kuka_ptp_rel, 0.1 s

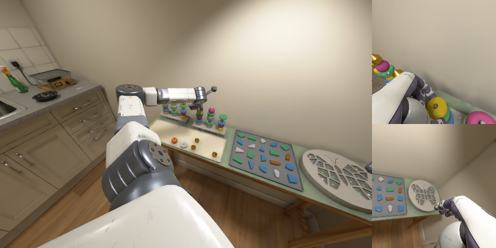R joints 116 15 -78 101 -98 101 -96, 477 31 424, 0 0 -100, 100 0 0, 96, tips 15 -12 123, 21 106 124, 4 106 125, -13 107 122, -28 104 102. L joints 36 88 -46 94 47 -70 112, 493 656 138, 33 -1 -94, -2 -100 1, 22, tips 15 -21 124, 15 -71 125, 7 -45 63, -10 -42 56, -22 -42 51. Torso joints 688. Base. Head 63 40. Camera 89 76 610, 35 68 -64, 89 -46 0

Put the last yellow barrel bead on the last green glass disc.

L: PTP_REL {A1 0.01, A2 -0.08, A3 0.00, A4 -0.14, A5 -0.02, A6 0.05, A7 -0.08}
L: GRIP(6.8)
